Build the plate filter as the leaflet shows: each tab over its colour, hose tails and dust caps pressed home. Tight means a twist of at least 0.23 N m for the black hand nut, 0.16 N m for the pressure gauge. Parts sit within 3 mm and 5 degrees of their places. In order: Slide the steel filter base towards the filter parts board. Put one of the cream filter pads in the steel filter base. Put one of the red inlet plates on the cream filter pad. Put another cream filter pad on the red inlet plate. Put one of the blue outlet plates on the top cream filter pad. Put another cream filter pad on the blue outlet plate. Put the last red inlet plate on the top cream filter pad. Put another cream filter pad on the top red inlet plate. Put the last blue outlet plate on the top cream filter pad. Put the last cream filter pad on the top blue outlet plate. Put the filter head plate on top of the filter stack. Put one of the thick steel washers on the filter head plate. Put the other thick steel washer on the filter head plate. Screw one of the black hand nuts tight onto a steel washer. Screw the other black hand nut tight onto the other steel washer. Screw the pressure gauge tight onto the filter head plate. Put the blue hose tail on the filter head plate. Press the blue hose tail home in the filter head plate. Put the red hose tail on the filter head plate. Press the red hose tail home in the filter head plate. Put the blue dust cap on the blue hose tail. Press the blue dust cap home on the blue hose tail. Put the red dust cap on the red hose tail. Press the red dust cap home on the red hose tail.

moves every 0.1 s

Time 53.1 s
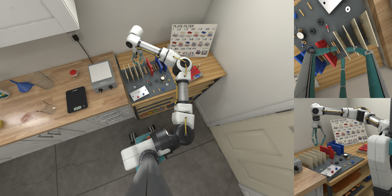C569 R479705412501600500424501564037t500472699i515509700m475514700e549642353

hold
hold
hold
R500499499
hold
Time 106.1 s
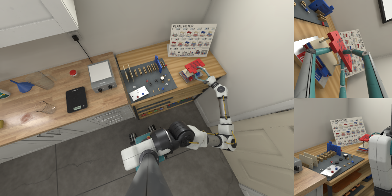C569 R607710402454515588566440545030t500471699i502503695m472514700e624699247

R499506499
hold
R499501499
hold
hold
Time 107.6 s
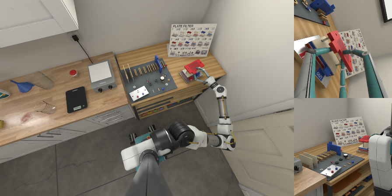C569 R607713403454515588567441545030t500471699i502503695m472514700e623700248

R499500499501501506500
R499500499501501505500
hold
hold
hold
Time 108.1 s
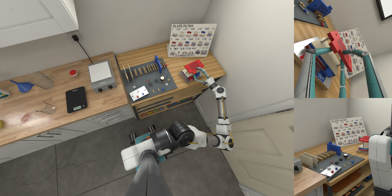C569 R607713403454512588571445544030t500471699i502503695m472514700e622703248

R499504499499500499500
R499510499497500498500
R499519500494500497500
R499524500492500496500
R499522500492500496500
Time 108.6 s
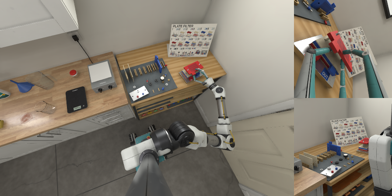C569 R607719403455517587569445547030t500471699i502503695m472514700e623700248

R498517500493500497500
hold
hold
R499500499
R499499499500500499500
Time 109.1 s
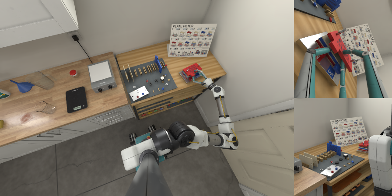C569 R607724403455524586568447550029t500472699i502503695m472514700e625697249

R499498499
hold
Rt500499500i510506501m504500499
Ri515509501m506501498
Ri515509501m508501498
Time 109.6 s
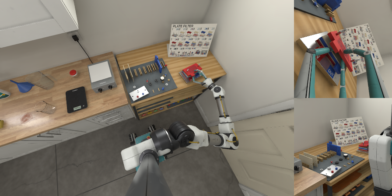C569 R607724403455524586568446550035t500471699i510508696m473514700e625696249

Ri511507502m510501498
Ri501500501m511501498
Ri497498500m511501498
Ri495497500m512501499
Rm512502499
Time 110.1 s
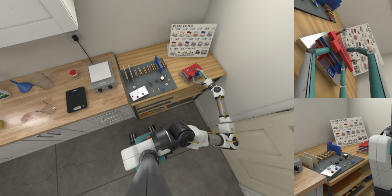C569 R607724403455524586568446550039t500471699i516511697m475514699e625696249

hold
hold
R500496495
R503496490
R507495481m511503497
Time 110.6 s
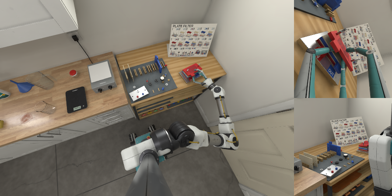C569 R607724402455524586568446550038t500471699i514510697m475515700e625696248

R512494473500500499500m511502496
R511487469499499494500m510503496
R507478470497497488500m508503497e505480478
R495467476493494478500t500501500m496500501e516455487
R482457484490491470500t500505500m492498503e522437498
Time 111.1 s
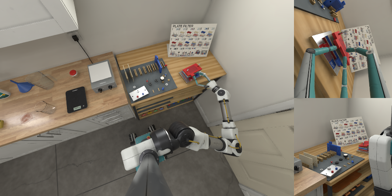C569 R611719392456531584561441553035t500470700i514510697m484517697e625691239

R465454493489489465500t500503500m492498503e523432511
R451458500489487465500t500500499i501499501
R438465504490486469500t500499500i501499502
R429473507491486472500t500499500m499500500e512461545
R422479508493486476500e508470554
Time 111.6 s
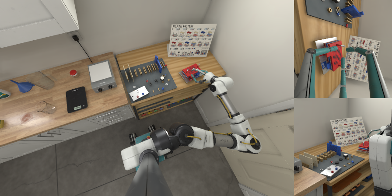C569 R594707391463560571522432570037t500471699i515509699m476515700e633668248

R417482510494486477500e504478564
R415484510494486479500
R414484510493486480500
R414485510493485481500
R414486509492484481500
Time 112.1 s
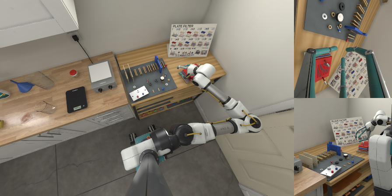C569 R563701394471576558489437577037t500471699i515509699m475515700e633659275

R414487509492484482500
R414489509491485483500
R413491510490486484500e452478594
R413492510490486485500
R413495509489487486500
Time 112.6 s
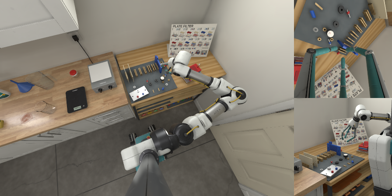C569 R530699397479588543460452578037t500471699i515509699m475515700e618651313

R413497509488487487500
R413499509488488488500
R413499510488488489500
R413500509488488489500
R413501509487488490500
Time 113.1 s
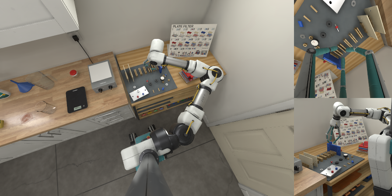C569 R498700400489596525441473576037t500471699i515509699m475515700e587644341

R414502509487488490500
R415504509487488491500
R417508509488488492500
R423511508489489493500e401488510
R438512506492491495500
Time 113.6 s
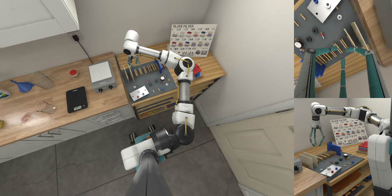C569 R467703403499600506427495568037t500471699i515509699m475515700e547641353

R455510504495494496500
R474505501498496498500
hold
hold
hold
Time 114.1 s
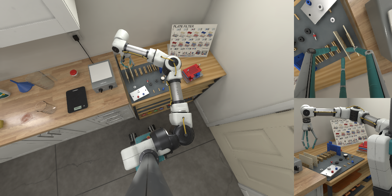C569 R457706404502600501423501564037t500471699i515509699m475515700e532639352

hold
R499507499
R499516499
R499530499500500501500
R498539499
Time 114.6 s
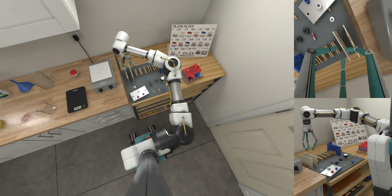C569 R457710404502600501423501564037t500471699i515509699m475515700e533642353

R498541498e501522503
R497536498e498517502
R496524497
R496513497
R496505497
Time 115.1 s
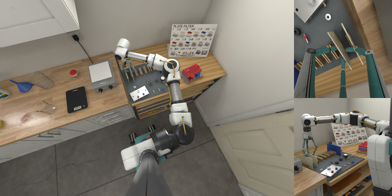C569 R456722404501600501423501564037t500471699i515509699m475515700e533647353

hold
hold
hold
hold
Rt500499500
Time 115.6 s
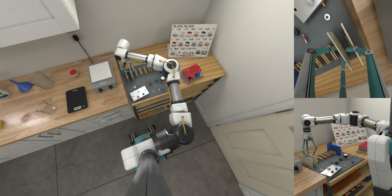C569 R455723404501600501423500564038t500471699i515509699m475514700e532647353

hold
R500499498
Rm501501499
Rt500501500
Rm502501499
